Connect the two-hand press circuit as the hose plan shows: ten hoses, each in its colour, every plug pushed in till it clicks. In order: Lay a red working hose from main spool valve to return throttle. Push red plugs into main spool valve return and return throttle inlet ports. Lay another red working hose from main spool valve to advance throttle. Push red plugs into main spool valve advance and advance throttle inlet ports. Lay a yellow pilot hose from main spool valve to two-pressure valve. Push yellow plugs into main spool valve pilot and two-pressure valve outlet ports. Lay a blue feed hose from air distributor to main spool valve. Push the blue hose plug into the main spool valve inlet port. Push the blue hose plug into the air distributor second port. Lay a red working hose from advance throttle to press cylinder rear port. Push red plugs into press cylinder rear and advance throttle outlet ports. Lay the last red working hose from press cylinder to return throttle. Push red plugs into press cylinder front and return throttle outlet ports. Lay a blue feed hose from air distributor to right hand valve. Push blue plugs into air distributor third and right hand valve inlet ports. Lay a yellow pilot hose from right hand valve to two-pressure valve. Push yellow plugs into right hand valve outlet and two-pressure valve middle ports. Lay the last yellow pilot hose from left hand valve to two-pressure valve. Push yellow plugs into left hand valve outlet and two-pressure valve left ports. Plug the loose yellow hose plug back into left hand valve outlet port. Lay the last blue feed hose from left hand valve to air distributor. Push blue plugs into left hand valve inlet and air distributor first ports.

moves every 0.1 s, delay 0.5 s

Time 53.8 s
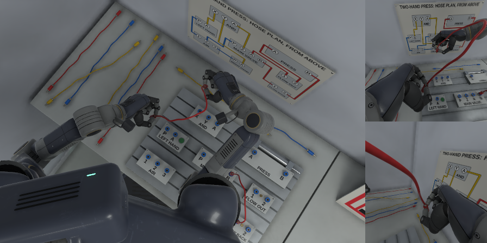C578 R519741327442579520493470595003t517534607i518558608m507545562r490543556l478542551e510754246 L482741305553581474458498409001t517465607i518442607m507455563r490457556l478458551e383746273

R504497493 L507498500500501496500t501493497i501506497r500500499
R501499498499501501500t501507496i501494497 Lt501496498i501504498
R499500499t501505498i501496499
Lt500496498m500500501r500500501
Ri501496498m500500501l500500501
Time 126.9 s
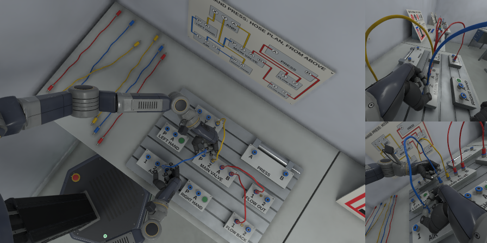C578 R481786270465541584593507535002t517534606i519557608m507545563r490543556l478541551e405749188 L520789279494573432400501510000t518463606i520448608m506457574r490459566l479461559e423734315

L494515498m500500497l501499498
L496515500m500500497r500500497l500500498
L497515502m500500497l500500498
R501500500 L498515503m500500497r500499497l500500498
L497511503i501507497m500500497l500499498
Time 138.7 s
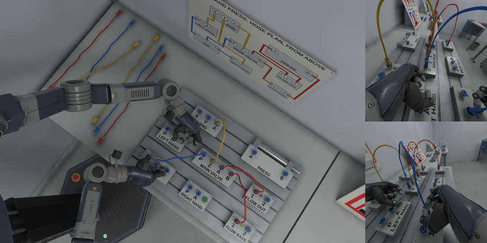C578 R476794272551568553577491437002t519534607i519557608m507545563r490543556l478542551e420753186 L501796290476571434403489523013t517473606i517433608m506457574r490459566l479461559e416736320

R499502499
R499499499
hold
hold
Rt499523484i505479485
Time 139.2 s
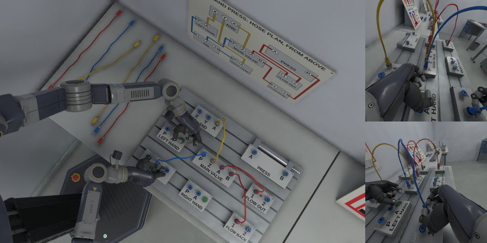C578 R476795272551568553577491437002t521534606i519557608m507545563r490543556l478542551e420753186 L501796290476571434403489523013t517473606i517433608m506457574r490459566l479461559e416736320

Rt498519488i504482488r500500499l500500499
Rt497515491i503486491m500501498r500501498l500501499
Rt497512493i503488493m500501499
Rt498514492i503487492
R500500499t499516490i503485490m500500501r500499500l500499501
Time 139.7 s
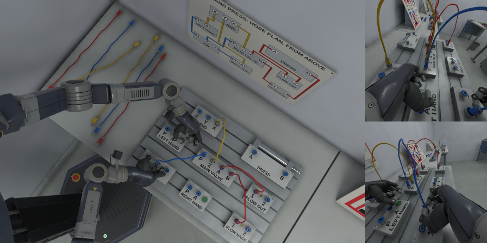C578 R476795272551569552577491437002t520535607i518557608m507545563r490543556l478542551e420753186 L501796290476571433403489523013t517473606i517433608m506457574r490459566l479461559e415736320

Rt500518488i503483488r500499501
Rt501521486i504481486
Rt501520487i504481487
Rt500510495i502491495
Rt500499500i499500500r500500499
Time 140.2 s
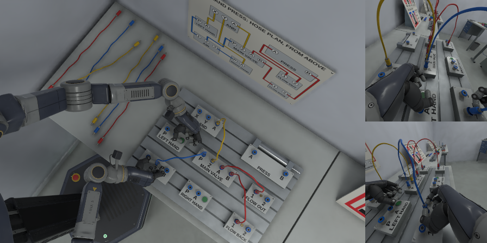C578 R476794272551569552577491437003t518534607i518557608m507546562r490544555l478543550e420753186 L501796290476571433403489523013t517473606i517433608m506457574r490459566l479461559e415736320

Rt500498500i499502500
Rt500496501i499503500
Rt500495502i500505500
Rt499496500i499506500m500499504r500499503l501499502
Rt500499499i500504499m500498507l501499503
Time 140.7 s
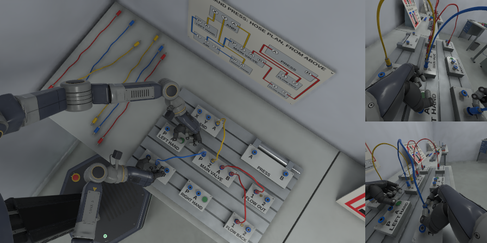C578 R476794272551569552577491437003t518534607i519557608m507546562r490543556l478542551e420753186 L501796290476571433403489523013t517473606i517433608m506457574r490459566l479461559e416736320

Rm500498507r500498507l501498506
R499496500m499499507r500499504
R499492500t500501500m499500505e495499500
R499493499r500500502l500500502e495499500
Rm500500502
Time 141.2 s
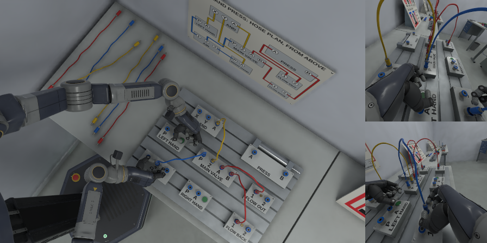C578 R476795272551569552577491437011t518529607i518564608m507544566r490542557l478541552e420753186 L501796290476571434403489523013t517473606i517433608m506457574r490459566l479461559e415736320

Rr500500502l500500502
Rr500500502
Rr500500502l501500501
hold
R500499500t500501500i500499500r500499501
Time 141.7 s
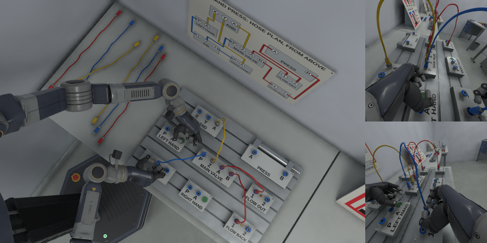C578 R476792272551569552577491437009t518530607i518564608m506543574r490541563l478539558e418753186 L501796290476571434403489523013t517473606i517433608m506457574r490459566l479461559e416736320

R500492500502500501500t500505500i500495501
R501483500503500503500
R500484500503500504500i500495500
R500493500504500504500i501494500
R500498499503500503500i501494500
Rt500501500i501494500
R499502499t500502500i501495499
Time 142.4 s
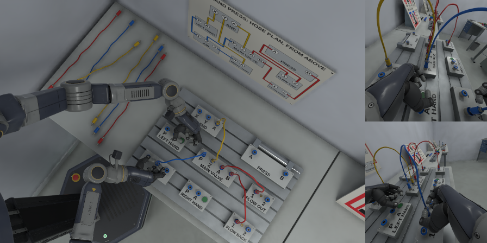C578 R477789272549568554578494437004t518533607i518561609m506543574r490540566l479539559e417752185 L501796290476571433403489523013t517473606i517433608m506457574r490459566l479461559e416736320

R499504500t499503500
R500506500t499504500i500495499
R500508499i500495499
R500510498t500500499i500499499
R499512499t501505498i501496498m500500499r500500499l500500499
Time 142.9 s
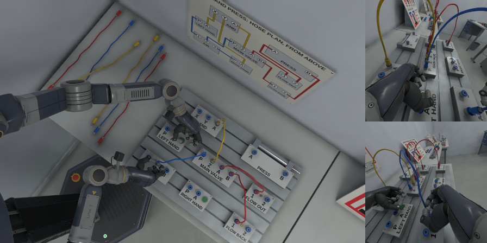C578 R477787272546569556578500437000t518536607i519553608m506543574r490540566l479539559e415752185 L501796290476571434403489523013t517473606i517433608m506457574r490459566l479461559e416736320

R499513499t500508496i501493496m500500497r500500497l500500497
R500514499t499510496i501491496
R500513499m500500497r500500497
R499510501i499492496m500500497r500500497l501501498
R499509500m500500497l501501498
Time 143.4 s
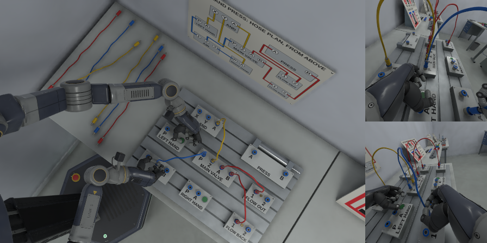C578 R477790272546568557578500437000t519537605i520551607m506543574r490540566l479539559e416752185 L501796290476571434403489523013t517473606i517433608m506457574r490459566l479461559e416736320

R499509497m500500497r500500497l501501498
R499509495m500500497r500500497l500500498
R498509494m500500497l500500498
R498504495m500500497r500501498l500500498
R497496497l500501498
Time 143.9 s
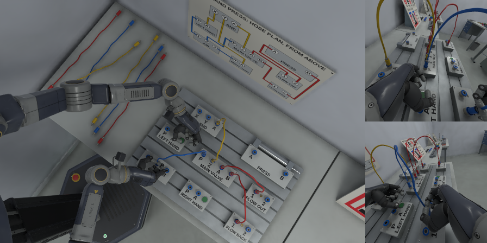C578 R478791273547568557578500437000t519538605i520550606m506543569r490540561l479540555e417752186 L501796290476571434403489523013t517473606i517433608m506457574r490459566l479461559e416736320

R497495499m500501498
R498498500r499501499
R499499499500500500500t500510495m500501499l500501499
Rt500508496i502493496m500501499r499501499
Rt499505498i501496498r500501499
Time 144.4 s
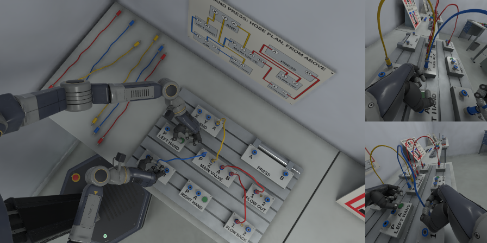C578 R477790272546569556578500437000t519538606i519550607m506543564r491541558l479541552e415752185 L501796290476571433403489523013t517473606i517433608m506457574r490459566l479461559e416736320

Rr500502499
Rm500500501r500501500l500500501
R498500499
hold
R499503499
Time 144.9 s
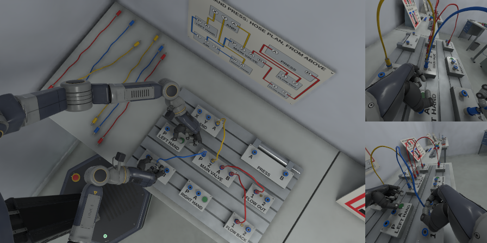C578 R477790272546569556578500437000t519538607i520550608m506545563r490542556l478542551e415752185 L501796290476571433403489523013t517473606i517433608m506457574r490459566l479461559e415736320

R499508500
R500510500t499506497i500495497
R500512499t499507497i500494497
R499512497t499507496i501493496m500500499l501500500
R499512494t499508496i501492496
R497512495t499510496l500500499
R496511496i499492496
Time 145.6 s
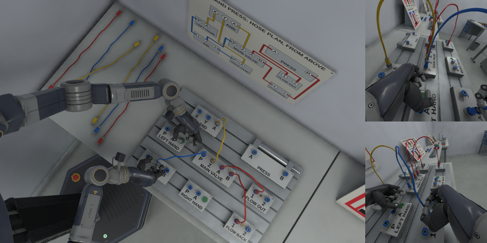C578 R477791272546568557578500437000t519538606i519551607m506545564r490543556l478542552e416752185 L501796290476571434403489523013t517473606i517433608m506457574r490459566l479461559e416736320

R496511499t498510496
R496511501
R498511501
R500511501i501491496
R502511500
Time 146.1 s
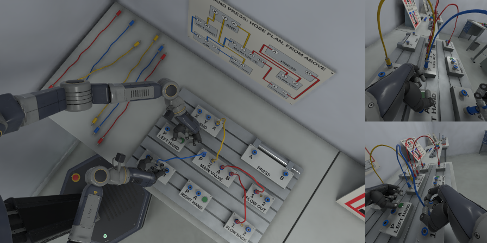C578 R477791272546568557578500437000t521539605i522550606m506545563r490543556l478542551e415752185 L501796290477571433403489523013t517473606i517433608m506457574r490459566l479461559e416736320

R503511498t499509497
R502510496t499509497
R500510494
R499510494
R496510494
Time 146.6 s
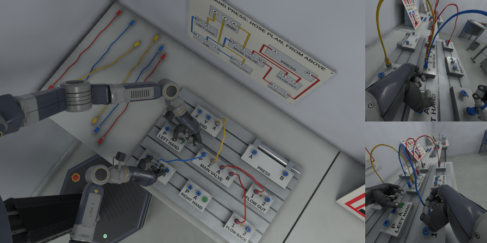C578 R478792273546568557578500437000t520539604i520550606m506545563r490543556l478542551e417752186 L501796290476571434403489523013t517473606i517433608m506457574r490459566l479461559e416736320

R496504496
R496496497
R497495498
R498498499
Rt499510495
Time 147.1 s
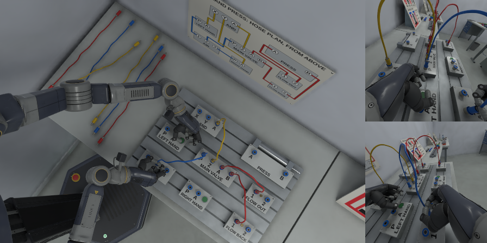C578 R478791272546568557578500437000t520538605i520550606m506545563r490543556l478542551e415752185 L501796290476571433403489523013t517473606i517433608m506457574r490459566l479461559e416736320

hold
hold
Ri502491494
hold
Rt499507496i501494496m500500502r500500501l501499501
Rt499499498i500504498m500500504r500500503l501498503
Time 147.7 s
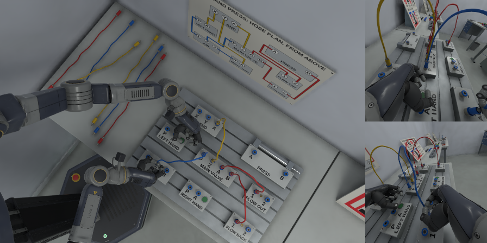C578 R477790272546569556578500437000t520539607i519550608m506545563r490543556l478542551e415752185 L501796290476571433403489523013t517473606i517433608m506457574r490459566l479461559e415736320

Rt498492501i498512500m500500507r500498508l501497506
Rt498490500i498514500m500499509r500499505l500499505
Rt498490501i498512501l500499503
Rt499495500i499505501m500499504r500500502l500500502
Rt500499500i500501500m500500502
Rt500501500i500499500r500500502l501500502
Rr500500502
Rr500499501l501500502
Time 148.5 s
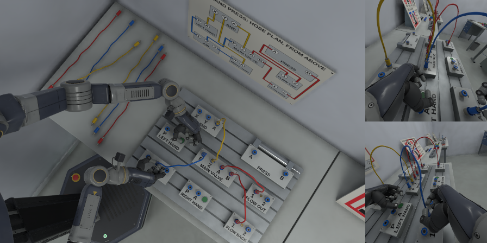C578 R477790272546569556578500437008t518531607i518563607m506544571r490541563l478539556e415752185 L501796290476571434403489523013t517473606i517433608m506457574r490459566l479461559e415736320

Rr500499501l500500501
hold
R499501500
R499504500
R499506500
R499506499
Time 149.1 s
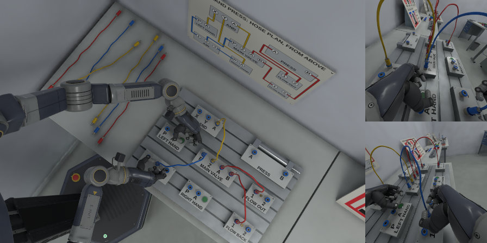C578 R477790272546569556578500437011t517529607i517565608m506544574r490540566l479539560e415752185 L501796290476571434403489523013t517473606i517433608m506457574r490459566l479461559e415736320

R499504499
hold
hold
hold
hold
R499492500t500505500i500495500
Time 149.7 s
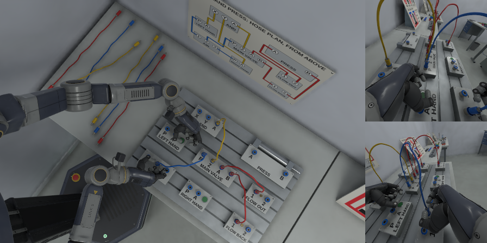C578 R477792272546569556578500437011t517529607i517565608m506544574r490540566l478539560e415752185 L501796290476571434403489523013t517473606i517433608m506457574r490459566l479461559e416736320

R498485500
R498489499i501495500
Ri501495500
Rt500501500i501495500
Rt500501500i500495500
R500502500t500503500i500495500
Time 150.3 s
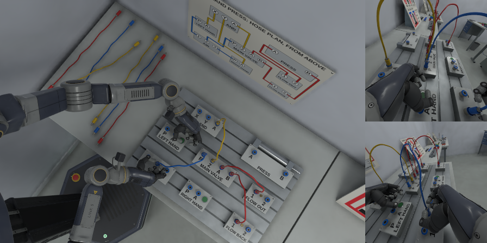C578 R476789272546569556578500437006t517532607i518562608m506544574r490540566l478539560e415752185 L501796290476571433403489523013t517473606i517433608m506457574r490459566l479461559e416736320

R500505500t500503500i500495500
R499506499t500503500i501495500
R500506499t500503500i501495499
R500506500t500503500i501495499
R500506500t500501499i500498499
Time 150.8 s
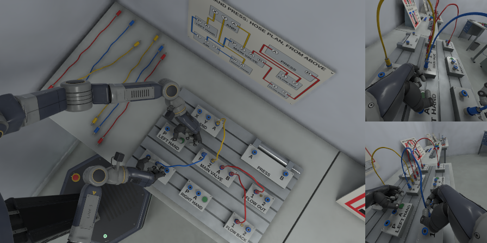C578 R476789272546569556578500437000t517535607i519555608m507544574r490540566l478539560e415752185 L501796290476571434403489523013t517473606i517433608m506457574r490459566l479461559e416736320

R500510500t500505497i501495497m500500498r500500498l500500498
R500513499t500509495i501492495m500500497r500500497l501500497
R499513496t500510496i501491496m500500497
R498512494t499506498i500495498m500500497r500500497l501501497
R496511495t498504499i498498500m500500497r500500497
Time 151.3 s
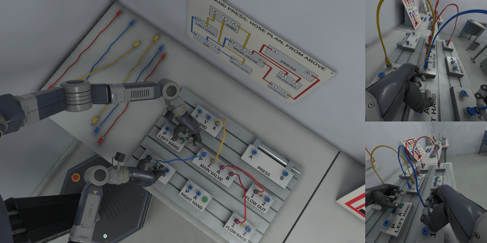C578 R477790272546568557578500437000t518537607i519551608m507544574r490540566l478539560e416752185 L501796290476571434403489523013t517473606i517433608m506457574r490459566l479461559e416736320

R495512496m500500497
R495512499t499504500r500501499
R495512500
R497512501
R499512501
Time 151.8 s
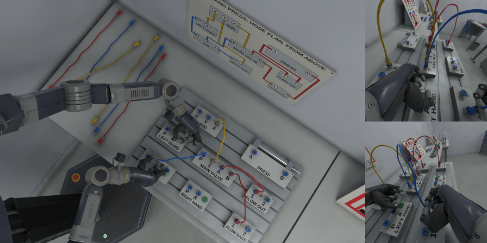C578 R477791272546568557578500437000t519537605i520550606m507544570r490540562l479540555e415752185 L501796290477571433403489523013t517473606i517433608m506457574r490459566l479461559e416736320

R500511499
R501511497
R501510495
R499510494t499505499i500496500
R497510494
